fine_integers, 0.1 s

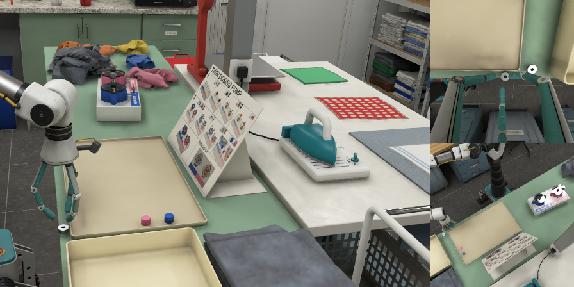R 218 -697 48, 0 -1 -100, -61 -79 1, 34, tips 0 -23 199, 20 12 199, -20 12 199. Base. Camera 24 -1853 752, 42 82 -40, 90 -43 7
21843,-69685,4819,29663,-10131,-4,3376,0,-2292,19899,2035,1192,19896,-2010,1186,19932,0,0,0

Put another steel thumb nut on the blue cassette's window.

21839,-70114,4460,29685,-10162,-27,3404,0,-2298,19896,2083,1199,19920,-1958,1203,19928,-2,-173,0
